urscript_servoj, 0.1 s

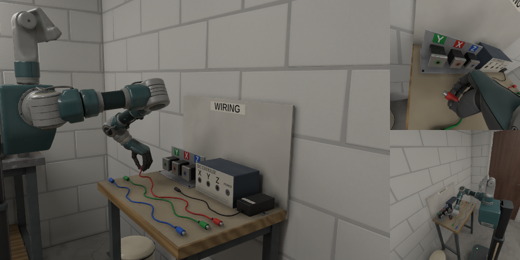R joints 98 14 -118 112 -123 91 -31, 496 7 66, 14 8 -99, 73 -68 5, 11, tips 16 33 124, 21 60 126, 4 59 126, -13 55 122, -28 55 110. Torso joints 719. Base. Camera -240 -1167 459, 66 74 -16, 75 -66 1
servoj([1.7136, 0.2507, -2.0581, 1.9581, -2.1452, 1.5888, -0.5371])
rq_move(226)
set_thumb([0.016, 0.033, 0.124])
set_index([0.021, 0.060, 0.126])
set_middle([0.004, 0.059, 0.126])
set_ring([-0.013, 0.055, 0.122])
set_little([-0.028, 0.055, 0.110])
set_torso([0.719])
set_base([0.000, 0.000, 0.0000])

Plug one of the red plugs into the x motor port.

servoj([1.6888, 0.2485, -2.0125, 1.9038, -2.0260, 1.6979, -0.3985])
rq_move(255)
set_thumb([0.017, 0.055, 0.116])
set_index([0.020, 0.046, 0.121])
set_middle([0.004, 0.052, 0.123])
set_ring([-0.013, 0.054, 0.122])
